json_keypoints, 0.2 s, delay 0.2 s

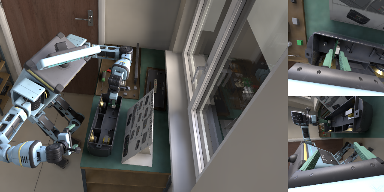R 394 -327 232, -5 85 -52, 37 -47 -80, 108. L 449 68 127, 0 -1 -100, 26 -96 1, 22. Base. Camera 877 -946 1461, -15 65 -75, 92 36 13
{"right": {"points": [399.7, -429.5, 294.8, 370.2, -297.1, 283.7, 417.5, -357.3, 180.9]}, "left": {"points": [449.1, 69.0, 246.9, 454.6, 47.5, 127.1, 443.6, 88.0, 126.7]}, "base": [0.0, 0.0, 0.000]}

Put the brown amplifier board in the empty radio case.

{"right": {"points": [399.5, -429.4, 294.9, 370.0, -297.1, 283.8, 417.3, -357.3, 180.9]}, "left": {"points": [437.9, 108.6, 295.8, 441.9, 85.1, 176.1, 434.3, 129.4, 175.6]}}
